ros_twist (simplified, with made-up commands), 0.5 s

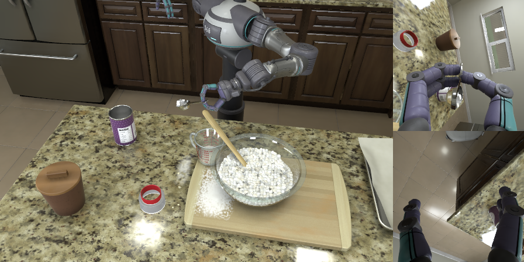R 275 -85 328, 0 0 -100, 0 100 0, 83, tips 0 -50 96, 8 49 97, -8 49 97. L 451 418 279, 95 -17 -27, 16 -49 86, 0, tips 0 6 84, 8 -3 85, -8 -3 85. Camera 882 1056 843, -41 -64 -65, -83 56 -3

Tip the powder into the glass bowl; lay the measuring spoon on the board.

right_twist: {linear: {x: 0.000, y: 0.000, z: 0.000}, angular: {x: 0.00, y: 0.00, z: 0.00}}
right_gripper: {position: 0.083}
right_thumb: {thumb_x: 0.000, thumb_y: 0.000, thumb_z: 0.000}
right_index: {index_x: 0.000, index_y: 0.000, index_z: 0.000}
right_middle: {middle_x: 0.000, middle_y: 0.000, middle_z: 0.000}
left_twist: {linear: {x: -0.114, y: 0.205, z: -0.029}, angular: {x: 0.19, y: 0.17, z: 0.47}}
left_gripper: {position: 0.000}
left_thumb: {thumb_x: 0.000, thumb_y: 0.000, thumb_z: 0.000}
left_index: {index_x: 0.000, index_y: 0.000, index_z: 0.000}
left_middle: {middle_x: 0.000, middle_y: 0.000, middle_z: 0.000}
